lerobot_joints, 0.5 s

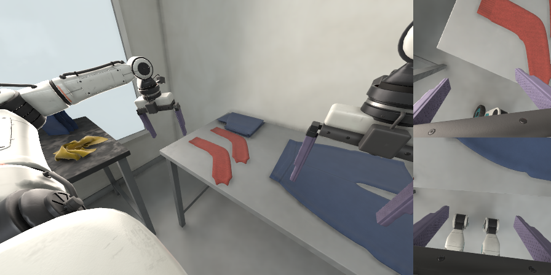R joints 108 10 -79 80 106 -106 74, 440 -4 221, 0 0 -100, 0 -100 0, 128. L joints 19 101 -5 97 102 -90 44, 400 526 169, 22 -3 -98, 59 -79 15, 128. Torso joints 268. Base. Head 43 31. Camera 136 61 460, 62 58 -52, 68 -73 0
{"right_j1.pos": 107.9, "right_j2.pos": 9.9, "right_j3.pos": -79.4, "right_j4.pos": 79.9, "right_j5.pos": 105.7, "right_j6.pos": -106.0, "right_j7.pos": 74.0, "right_grip.pos": 100, "left_j1.pos": 18.6, "left_j2.pos": 100.7, "left_j3.pos": -4.8, "left_j4.pos": 97.2, "left_j5.pos": 102.3, "left_j6.pos": -89.8, "left_j7.pos": 43.7, "left_grip.pos": 100, "t1.pos": 268.1, "forward.pos": 0.0, "left.pos": 0.0, "turn_left.pos": 0.0, "pan.pos": 42.9, "tilt.pos": 31.5}

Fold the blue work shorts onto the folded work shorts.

{"right_j1.pos": 107.8, "right_j2.pos": 9.9, "right_j3.pos": -79.4, "right_j4.pos": 80.0, "right_j5.pos": 105.6, "right_j6.pos": -106.0, "right_j7.pos": 74.0, "right_grip.pos": 100, "left_j1.pos": 40.6, "left_j2.pos": 86.5, "left_j3.pos": -21.7, "left_j4.pos": 105.0, "left_j5.pos": 92.1, "left_j6.pos": -89.3, "left_j7.pos": 57.8, "left_grip.pos": 100, "t1.pos": 268.8, "forward.pos": 0.0, "left.pos": 0.0, "turn_left.pos": 0.0, "pan.pos": 42.9, "tilt.pos": 31.5}
